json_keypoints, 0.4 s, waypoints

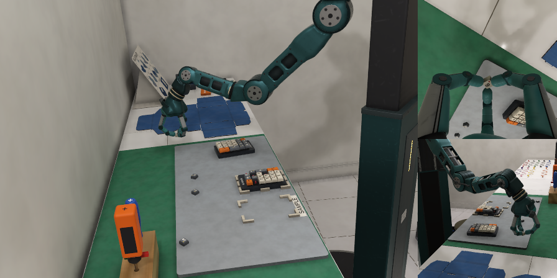R 608 201 61, 0 0 -100, -71 -71 0, 17, tips 0 -17 136, 14 8 137, -14 8 136. Base. Camera -482 1188 663, 63 -67 -39, -75 -65 -9
{"arm": {"points": [608.2, 201.5, 181.4, 621.1, 214.2, 61.4, 595.1, 188.1, 61.5], "thumb": [0.0, -16.7, 136.3], "index": [14.4, 8.3, 136.5], "middle": [-14.5, 8.4, 136.5]}, "base": [0.0, 0.0, 0.000]}

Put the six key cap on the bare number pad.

{"arm": {"points": [608.6, 201.6, 256.0, 616.1, 208.9, 136.0, 600.7, 193.4, 136.0], "thumb": [0.0, -11.8, 133.9], "index": [7.5, 4.4, 132.2], "middle": [-6.5, 4.4, 131.3]}}
